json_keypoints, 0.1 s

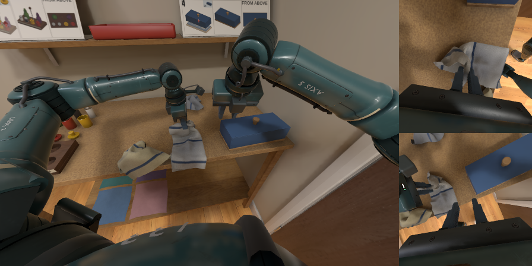R 466 58 245, 40 15 -90, 34 -94 -1, 31. L 500 226 136, 18 -7 -98, -90 -42 -14, 12. Base. Head 19 41. Camera 109 27 474, 71 24 -66, 32 -95 0
{"right": {"points": [418.4, 39.7, 353.9, 457.4, 82.0, 245.6, 474.7, 34.4, 245.1]}, "left": {"points": [478.1, 233.8, 254.1, 486.0, 219.1, 134.2, 514.5, 232.3, 138.7]}, "base": [0.0, 0.0, 0.000], "head": [0.330, 0.722]}

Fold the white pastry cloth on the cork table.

{"right": {"points": [418.4, 39.7, 353.8, 457.5, 82.0, 245.5, 474.7, 34.4, 245.0]}, "left": {"points": [456.5, 222.5, 252.2, 472.4, 212.0, 132.9, 497.8, 224.0, 138.6]}, "base": [0.0, 0.1, 0.000]}
